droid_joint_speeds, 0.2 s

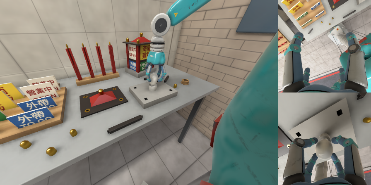R joints 78 85 -103 112 -91 56 39, 388 -417 100, 1 1 -100, -100 -4 -1, 51, tips 0 -32 122, 32 0 123, 0 32 123, -33 0 122. L joints 119 48 -64 82 -59 115 -19, 399 128 539, 1 0 -100, 0 -100 0, 126, tips 0 73 123, 73 0 123, 0 -73 123, -73 0 123. Torso joints 418. Base. Head -45 35. Camera 139 -62 307, 58 -58 -57, -71 -71 0

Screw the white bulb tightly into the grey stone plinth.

[-0.06, -0.02, 0.08, -0.03, 0.01, 0.05, -1.95, 0.59, 0.000, 0.000, 0.000, 0.000, 0.000, 0.000, 0.000, 0.000, 0.000, 0.000, 0.000, 0.000, 0.00, 0.00, 0.00, 0.00, 0.00, 0.00, 0.00, 0.00, 0.000, 0.000, 0.000, 0.000, 0.000, 0.000, 0.000, 0.000, 0.000, 0.000, 0.000, 0.000, 0.000, 0.000, 0.000, 0.00, 0.00, 0.00]
